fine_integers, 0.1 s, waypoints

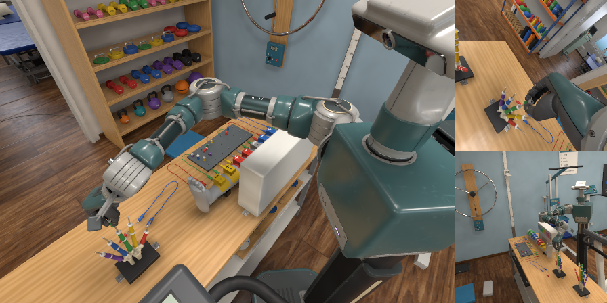R 632 -71 1031, 2 0 -100, 96 -27 2, 4, tips 16 36 124, 21 55 125, 4 55 125, -13 49 122, -28 51 110. Base. Camera 340 265 1577, -4 -73 -68, -100 6 -1
63151,-7054,103147,24911,18914,188,428,1567,3561,12391,2119,5487,12515,406,5490,12542,-1271,4935,12180,-2769,5147,10964,0,0,0

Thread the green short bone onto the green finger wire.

63150,-7012,102882,24905,18907,202,0,1575,4215,12279,2026,5079,12421,458,5120,12333,-1270,5010,12179,-2762,5144,10965,-25,-2,-3
